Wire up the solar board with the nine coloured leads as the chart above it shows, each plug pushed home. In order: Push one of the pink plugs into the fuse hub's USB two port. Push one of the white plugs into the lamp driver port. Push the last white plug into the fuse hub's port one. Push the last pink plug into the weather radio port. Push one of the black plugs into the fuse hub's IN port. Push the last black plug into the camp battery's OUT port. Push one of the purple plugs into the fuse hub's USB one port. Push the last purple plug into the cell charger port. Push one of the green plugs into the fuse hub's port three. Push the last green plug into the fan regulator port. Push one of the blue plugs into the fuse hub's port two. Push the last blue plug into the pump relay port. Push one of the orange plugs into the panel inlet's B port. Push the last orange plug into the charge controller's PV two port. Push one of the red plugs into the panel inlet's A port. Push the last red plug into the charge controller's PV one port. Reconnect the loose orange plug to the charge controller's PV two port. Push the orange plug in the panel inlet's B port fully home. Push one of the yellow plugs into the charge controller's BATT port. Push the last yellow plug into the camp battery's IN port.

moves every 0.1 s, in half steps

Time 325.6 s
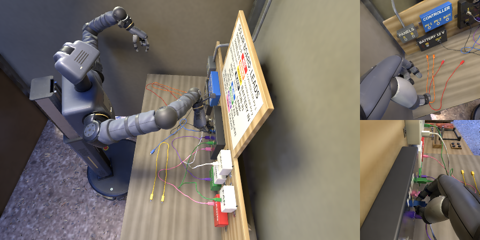C555 R554729394557581487477500403000t511540622i517561626m506545563r490543556l478542551e495660365 L451687509502597474400501493024t516480625i515426626m506457574r490460566l478461559e364683548

hold
Rt507522490i504471487
Rt502508498i501490497
Rt500499500i500501500
Rt500498500i500502500
Rt500497500i499503500
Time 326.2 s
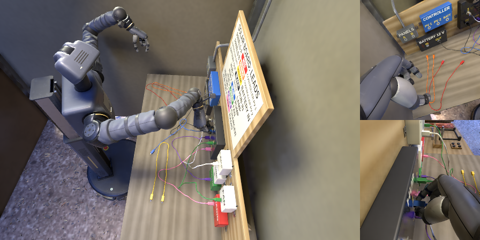C555 R554729394557581487478500403002t511538623i517564627m506545563r490543556l478542551e495660365 L451687509502597474400501493024t516480625i515426626m506457574r490460566l478461559e364683548

R500502500t500496500i499503500
Rt502487501i499509499m500499505r500498504l500499504
Rt503485501i499510499m500499504l500499503
Rt503488501i499507499m500499508r500498507l501498505
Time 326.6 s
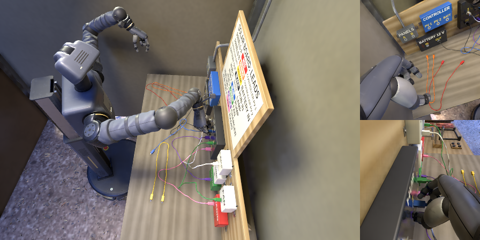C555 R554729394557581487478500403019t512525624i515574626m506544567r490541559l478541554e495660365 L451687509502597474400501493024t516480625i515426626m506457574r490460566l478461559e364683548

Ri500502500m500500506r500499504l500500503 L498500501
R501500502t503495501m500500506r500500504l500501503
Rt503495501i500499500r500500502l500500502
Rt504495501r500500502
Rt505495501r500500502
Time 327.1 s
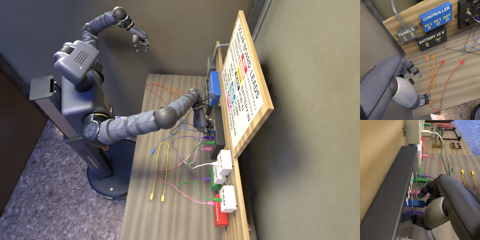C555 R554729394557581487478500403023t513521624i515574626m507543574r490541564l478540558e495660365 L451687509502597474400501493024t516480625i515426626m506457574r490460566l478461559e364683548

R500496500l501500501
R488478500t505496501r500500501
R469458501t505496501
R436446501502502503500t502499500l500499501
